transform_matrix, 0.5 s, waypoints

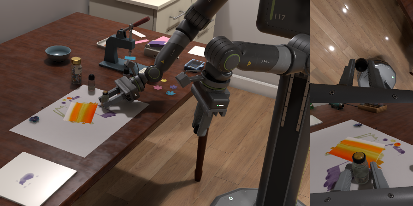R 285 -615 22, 76 -53 -37, -57 -82 0, 34. L 639 -100 269, 0 -17 -99, -68 -72 12, 24. Camera 1652 285 912, -78 -40 -48, -48 88 6
right matrix: 0.305 -0.574 0.760 0.285 -0.214 -0.819 -0.533 -0.615 0.928 0.000 -0.373 0.022; gripper: 0.034
left matrix: 0.732 -0.682 0.002 0.639 -0.672 -0.721 -0.170 -0.100 0.117 0.123 -0.986 0.269; gripper: 0.024

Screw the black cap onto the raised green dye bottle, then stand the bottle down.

right matrix: 0.308 -0.566 0.765 0.285 -0.209 -0.824 -0.526 -0.615 0.928 0.002 -0.372 0.023; gripper: 0.028
left matrix: 0.722 -0.692 0.001 0.639 -0.682 -0.711 -0.170 -0.100 0.118 0.122 -0.985 0.269; gripper: 0.019
